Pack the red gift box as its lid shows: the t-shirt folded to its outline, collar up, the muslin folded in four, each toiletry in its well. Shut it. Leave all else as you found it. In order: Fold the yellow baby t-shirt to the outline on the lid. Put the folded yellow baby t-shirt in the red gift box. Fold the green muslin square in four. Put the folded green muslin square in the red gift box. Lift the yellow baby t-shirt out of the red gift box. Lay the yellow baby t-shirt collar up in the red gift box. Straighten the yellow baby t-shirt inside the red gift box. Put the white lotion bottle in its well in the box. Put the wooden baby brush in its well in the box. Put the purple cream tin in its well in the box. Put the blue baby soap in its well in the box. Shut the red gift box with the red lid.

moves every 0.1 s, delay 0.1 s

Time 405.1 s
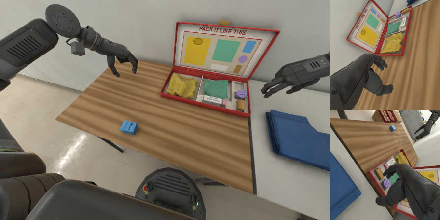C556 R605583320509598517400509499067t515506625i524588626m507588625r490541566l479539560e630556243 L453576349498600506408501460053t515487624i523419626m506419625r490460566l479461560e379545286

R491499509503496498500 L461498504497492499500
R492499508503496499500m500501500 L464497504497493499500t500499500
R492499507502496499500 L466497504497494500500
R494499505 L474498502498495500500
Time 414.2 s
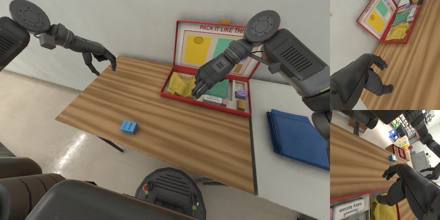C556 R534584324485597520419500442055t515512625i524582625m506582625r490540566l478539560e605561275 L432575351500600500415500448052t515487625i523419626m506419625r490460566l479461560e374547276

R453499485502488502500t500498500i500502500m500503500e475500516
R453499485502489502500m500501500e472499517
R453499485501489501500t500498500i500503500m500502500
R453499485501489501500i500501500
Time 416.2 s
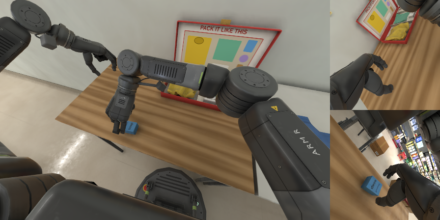C556 R459598300470595507477500403068t514505625i524588625m507588625r490540566l478539560e546553292 L433575351500600500415500448052t515487625i523419626m506419625r490460566l479461560e375547276

hold
hold
R500504499i500499500m500499500
R500509499501500501500t501502500
R501513499t501506500i500497500m500496500r500500498l501501498
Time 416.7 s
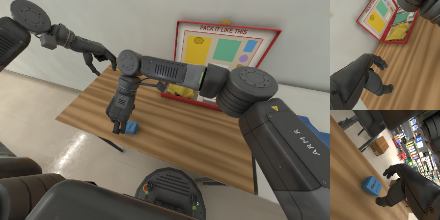C556 R459599300470595507477500403068t514505625i524588625m507588625r490540566l478539560e546553292 L433575351500600500415500448052t515487625i523419626m506419625r490460566l479461560e375547276

R501514499t500503500m500497500r500500501l501500500
R501515499t500502500r501500500
R500515499i500498500m500499500r500500501l500500501
R500513499t500502500m500498500
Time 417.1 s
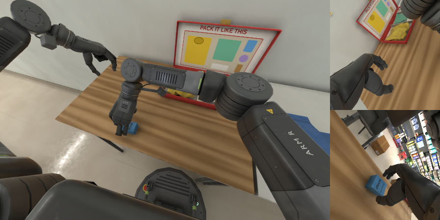C556 R458605300469595507477500403061t515509625i524585625m506585625r490540566l479539559e546557292 L433575351500600500415500448052t515487625i523419626m506419625r490460566l479461560e375547276

R500510499t500507500i500496500m500496500r500500498l500501498
R501506499t500501500i500499500m500499500r500500501l501500500
Rt500498500m500501500r500500501
Rr500500501l500500501
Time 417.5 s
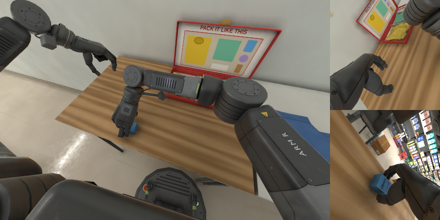C556 R458610300469595507477500403054t515513625i524582625m506582625r490540565l479539558e546560292 L433575351500600500415500448052t515487625i523419626m506419625r490460566l479461560e375547276

Rt500501500i500498500m500498500
Rt500505500r500500499
Rt500501500m500498500r499500500
Rt500502500i500499500m500499500r499500500
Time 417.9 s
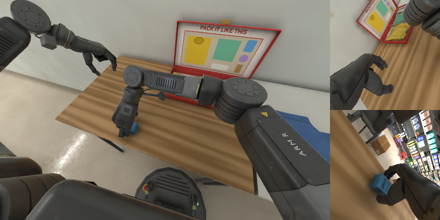C556 R458610300469595507477500403053t515513625i524581625m506581625r490540566l478539559e546560292 L433575351500600500415500448052t515487625i523419626m506419625r490460566l479461560e375547276

Rt500502500i500497500m500497500r500500501
Ri500499500m500499500r501500500
Rt500507499i500496500m500497500r501500498l501500498
Rt500500499i500499500m500499500r500500499l501500500
Rt500504500i500497500m500497500
Rt500501500i500498500r500500501l500500501
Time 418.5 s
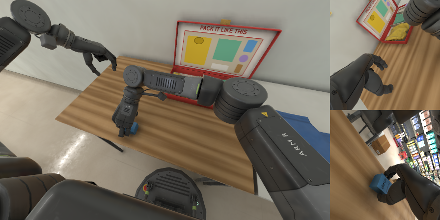C556 R458610300469595507477500403046t515517624i524578625m506578625r490540565l479539559e546560292 L433575351500600500415500448052t515487625i523419626m506419625r490460566l479461560e375547276

Rt500504500i500495500m500495500r500500501
Rt500504500i500495500m500495500
Rt500499500i500499500m500495500
Rt500503500i500499500m500499500
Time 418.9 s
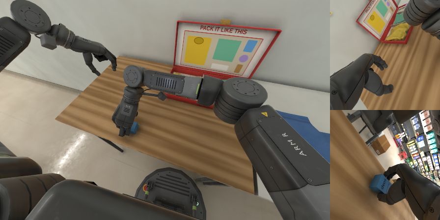C556 R458610300469595507477500403041t515518624i524575626m506575626r490540566l479539559e546560292 L433575351500600500415500448052t515487625i523419626m506419625r490460566l479461560e375547276

Rt500508499i500497499m500498499r500500498l500500498
Rt501512498i499495499m500497499r500500497
Rl501500497
Rt501511498i499494499m500495498r500500497
Rr500500497l501501498
